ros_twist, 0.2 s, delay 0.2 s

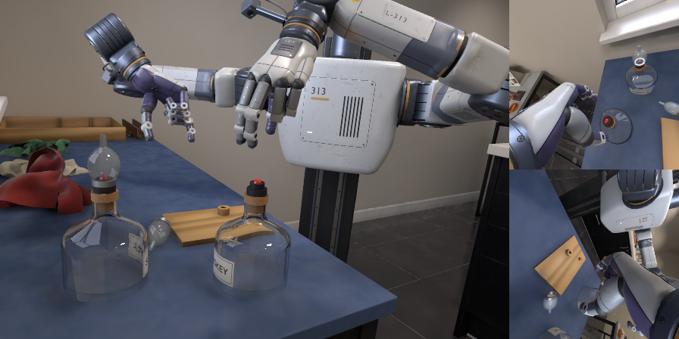R 372 -307 994, 40 36 -84, -74 67 -7, 48, tips 15 3 124, 15 90 125, 6 44 74, -10 40 66, -21 39 59. L 518 -89 1045, -8 -11 -99, -99 16 6, 70, tips 15 -5 124, 24 -89 126, 6 -90 125, -10 -40 66, -21 -39 60. Base. Camera 1057 40 1126, -94 -23 -25, -26 96 7

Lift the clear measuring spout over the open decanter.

right_twist: {linear: {x: 0.053, y: 0.014, z: -0.102}, angular: {x: 0.03, y: 0.15, z: -0.56}}
right_gripper: {position: 0.049}
right_thumb: {thumb_x: 0.000, thumb_y: 0.000, thumb_z: 0.000}
right_index: {index_x: 0.000, index_y: 0.000, index_z: 0.000}
right_middle: {middle_x: 0.000, middle_y: 0.000, middle_z: 0.000}
right_ring: {ring_x: 0.000, ring_y: 0.000, ring_z: 0.000}
right_little: {little_x: 0.000, little_y: 0.000, little_z: 0.000}
left_twist: {linear: {x: 0.002, y: -0.025, z: 0.031}, angular: {x: -0.39, y: 0.68, z: 0.85}}
left_gripper: {position: 0.071}
left_thumb: {thumb_x: 0.000, thumb_y: 0.000, thumb_z: 0.000}
left_index: {index_x: 0.000, index_y: 0.000, index_z: 0.000}
left_middle: {middle_x: 0.000, middle_y: 0.000, middle_z: 0.000}
left_ring: {ring_x: 0.000, ring_y: 0.000, ring_z: 0.000}
left_little: {little_x: 0.000, little_y: 0.000, little_z: 0.000}
cmd_vel: {linear: {x: 0.000, y: 0.000}, angular: {z: 0.00}}
